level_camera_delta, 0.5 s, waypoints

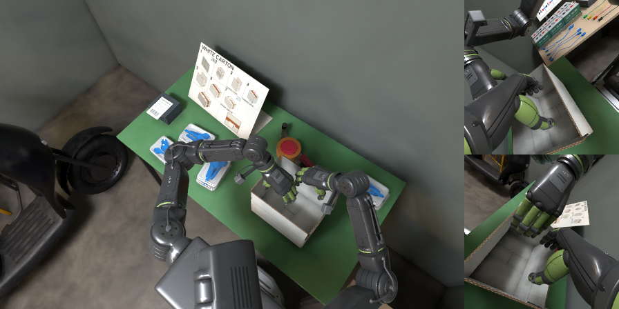R 197 1041 391, 0 100 1, -76 -1 65, 72, tips 15 3 124, 21 90 126, 4 90 125, -12 91 121, -28 92 108. L 83 1043 378, 0 100 0, -76 0 65, 71, tips 15 -3 125, 21 -90 125, 4 -90 125, -12 -91 121, -28 -93 108. Base. Camera 1311, -6 89 46, 100 7 0

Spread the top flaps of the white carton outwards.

R507546503500499500499t500500501i500500500m500500500r500500500l500501499 L502547497500499500499t500499500i500500500m500500500r500500500l500500500 B500500500
